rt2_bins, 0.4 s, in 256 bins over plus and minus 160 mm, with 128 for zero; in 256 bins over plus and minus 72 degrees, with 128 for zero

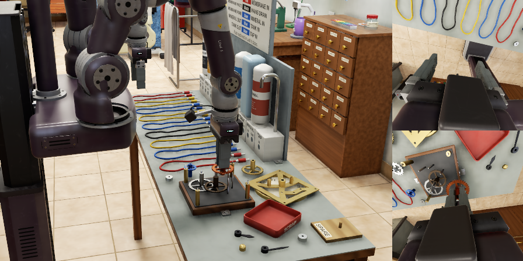R 362 -162 150, 0 0 -100, -4 -100 0, 11. L 238 356 235, 0 -1 -100, -1 -100 1, 94. Base. Camera -47 -1241 711, 27 88 -38, 96 -29 1

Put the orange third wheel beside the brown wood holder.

0 98 91 77 128 128 128 254 128 128 128 128 128 128 0 128 128 128
